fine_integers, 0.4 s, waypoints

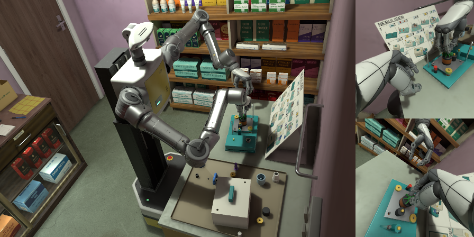R 528 114 108, 0 0 -100, 8 100 0, 2, tips 17 40 134, 26 57 135, 6 60 135, -11 43 68. L 487 293 108, 3 -37 -93, -98 18 -11, 32, tips 15 -27 134, 26 -75 135, 7 -75 135, -11 -44 71. Base. Camera 832 -1061 1168, -39 65 -65, 91 37 -18
52790,11384,10838,-1275,-31385,-48,243,1683,3985,13362,2573,5674,13490,621,6021,13468,-1063,4344,6839,48656,29254,10779,18200,-22414,4633,3173,1469,-2683,13380,2592,-7464,13511,652,-7489,13502,-1101,-4368,7111,0,0,0

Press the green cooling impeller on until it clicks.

52799,11210,12347,-1295,-31354,11,515,1696,3773,13380,2586,5808,13513,622,6122,13470,-1066,4341,6918,48747,29285,10754,18200,-22413,4622,3170,1430,-2665,13398,2595,-7467,13509,654,-7492,13499,-1099,-4368,7120,3,2,-3
